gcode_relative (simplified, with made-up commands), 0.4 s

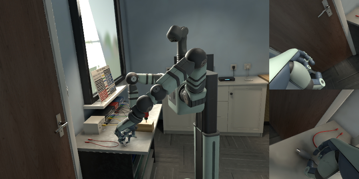R 465 -98 4, 3 26 -97, 99 -15 0, 9, tips 14 24 91, 15 55 91, 5 37 62, -8 34 55. L 477 384 305, -3 -17 -99, -99 16 0, 13, tips 14 -21 91, 14 -58 92, 6 -37 62, -8 -34 56. Base. Camera 520 1197 739, -12 -96 -25, -99 15 -8

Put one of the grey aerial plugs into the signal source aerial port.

T1 G91 G1 X0.1 Y-1.2 Z4.2 A10.3 B-1.6 C-0.2 S9.1
T2 G91 G1 X0.0 Y-0.5 Z0.2 A0.0 B0.0 C0.0 S14.1
